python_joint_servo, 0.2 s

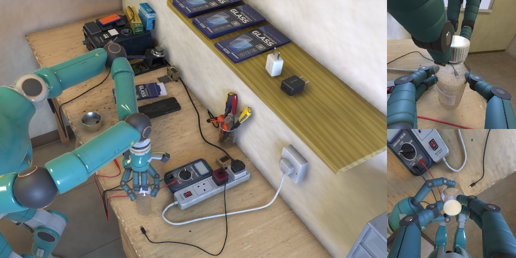R joints 145 28 -97 69 120 -83 145, 534 76 153, 0 0 -100, 20 -98 0, 25, tips 0 -22 145, 12 17 146, -12 23 146. L joints 90 84 -74 125 -140 7 -48, 531 72 85, 47 -80 -37, -87 -50 0, 48, tips 0 33 145, 12 -30 147, -12 -34 146. Torso joints 329. Camera 846 -645 1178, -15 68 -72, 97 25 3
right.servo_j([2.539, 0.496, -1.700, 1.201, 2.097, -1.452, 2.525])
right.gripper.move(0.025)
right.move_thumb(0.000, -0.022, 0.145)
right.move_index(0.012, 0.017, 0.146)
right.move_middle(-0.012, 0.023, 0.146)
left.servo_j([1.567, 1.462, -1.284, 2.183, -2.449, 0.126, -0.835])
left.gripper.move(0.048)
left.move_thumb(0.000, 0.033, 0.145)
left.move_index(0.012, -0.030, 0.147)
left.move_middle(-0.012, -0.034, 0.146)
torso.move(0.329)

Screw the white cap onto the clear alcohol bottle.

right.servo_j([2.541, 0.499, -1.700, 1.205, 2.099, -1.451, 2.537])
right.gripper.move(0.029)
right.move_thumb(0.000, -0.025, 0.145)
right.move_index(0.012, 0.021, 0.146)
right.move_middle(-0.012, 0.026, 0.146)
left.servo_j([1.543, 1.460, -1.253, 2.187, -2.459, 0.146, -0.821])
left.gripper.move(0.033)
left.move_thumb(0.000, 0.018, 0.142)
left.move_index(0.012, -0.020, 0.144)
left.move_middle(-0.012, -0.019, 0.142)
